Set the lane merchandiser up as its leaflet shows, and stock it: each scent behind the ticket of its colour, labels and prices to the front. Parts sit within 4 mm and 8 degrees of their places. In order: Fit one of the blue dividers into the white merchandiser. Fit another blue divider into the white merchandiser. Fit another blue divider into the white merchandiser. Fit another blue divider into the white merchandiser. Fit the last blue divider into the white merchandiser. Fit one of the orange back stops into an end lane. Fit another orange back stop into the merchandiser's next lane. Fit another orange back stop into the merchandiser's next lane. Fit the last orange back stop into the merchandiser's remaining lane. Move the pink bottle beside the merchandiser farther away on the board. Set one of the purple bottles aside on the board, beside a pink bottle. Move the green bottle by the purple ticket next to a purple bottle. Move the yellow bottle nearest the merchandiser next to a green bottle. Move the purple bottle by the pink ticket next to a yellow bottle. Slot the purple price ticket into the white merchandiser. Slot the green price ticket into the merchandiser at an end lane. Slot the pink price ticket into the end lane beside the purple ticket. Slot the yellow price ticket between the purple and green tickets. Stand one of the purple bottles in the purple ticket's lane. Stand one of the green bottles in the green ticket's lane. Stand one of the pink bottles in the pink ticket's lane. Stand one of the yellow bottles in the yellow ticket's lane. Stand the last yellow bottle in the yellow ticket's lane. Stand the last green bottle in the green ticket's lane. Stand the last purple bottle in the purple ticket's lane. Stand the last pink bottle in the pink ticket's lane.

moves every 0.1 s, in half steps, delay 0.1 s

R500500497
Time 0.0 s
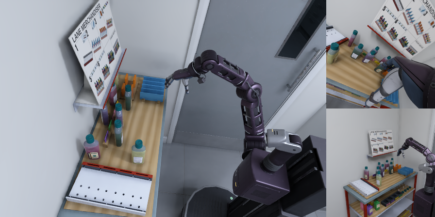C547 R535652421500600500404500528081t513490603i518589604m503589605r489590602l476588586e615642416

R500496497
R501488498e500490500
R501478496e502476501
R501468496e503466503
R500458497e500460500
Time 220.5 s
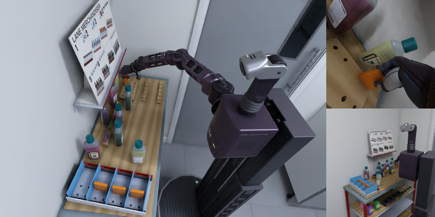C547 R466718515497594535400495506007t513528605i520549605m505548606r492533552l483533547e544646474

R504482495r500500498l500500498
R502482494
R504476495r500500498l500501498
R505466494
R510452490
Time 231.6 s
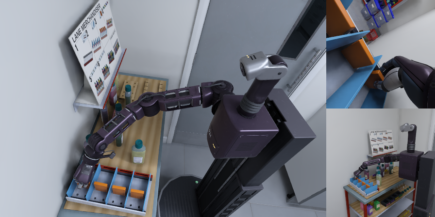C547 R440718338463593503489499401008t512527605i520548605m504547605r492536547l482535542e504660402

Rt500497500i500503500m500503500
Rt500495500i500505500m500505500
Rt501491499i500511500m501512500r500499503l500499503
Rt501494499i500508500m501510500l500499502
Rr500498506l501498505
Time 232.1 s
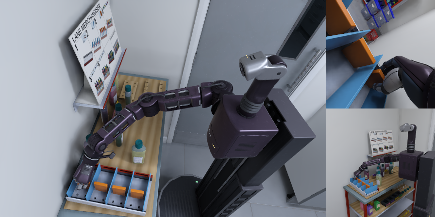C547 R440719338464593503489499401026t512519604i520557605m505557605r492535549l482535544e504660402

Rt500501500r500499503l500499502
Rt500501500l501498503
Rr500500502l500499502
Rr500499502
Rr500500502
Rr500500502l500500501
Rl500500502
R503498500
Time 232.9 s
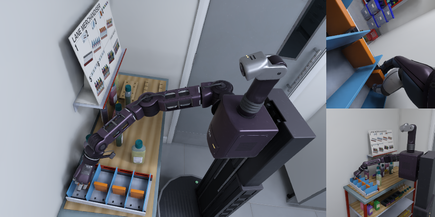C547 R440718338463593503489499401027t513520604i520559605m505559605r492534555l482532549e504660402

R503492500e499488502
R503478500e498476499
R503464497e501466498
R503454497e500456500
R504448498e497452503
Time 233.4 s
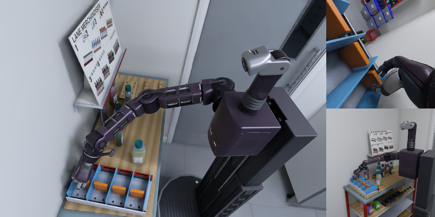C547 R440712338463593503489499401027t513520604i520559605m505559605r492534555l482532550e504653402

R503448500e499454504
R501452498e500458500
R501462498e501462498
R501462498e500462500
R503464500e500464500
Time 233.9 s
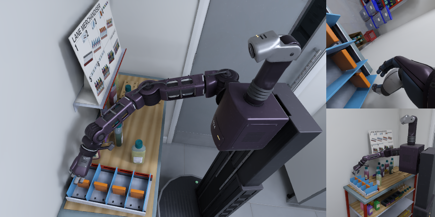C547 R440700338463593503489499401027t513520604i520559605m505559605r492534555l482532550e504642403

R503460500e500462500
R503462500e501462498
R501458498e501460498
R503458497e501460498
R503464497e501464496
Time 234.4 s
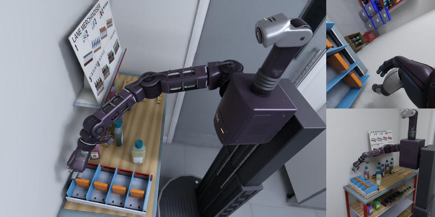C547 R440689338463593503489499401027t513520604i520559605m505559605r492534555l482532550e504631403

R504478498e501474496
hold
hold
hold
R501498498
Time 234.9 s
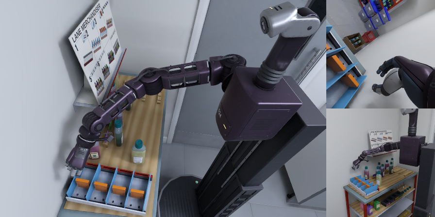C547 R440687338464593503489499401027t513520604i520559605m505559605r492534555l482532550e504628402

hold
R504496498t500490500i500511500m500510500
R504492498498502499500t500485500i500515500m500514500
R503488503498506499500
R502490507498512499500
R504492511500516497500
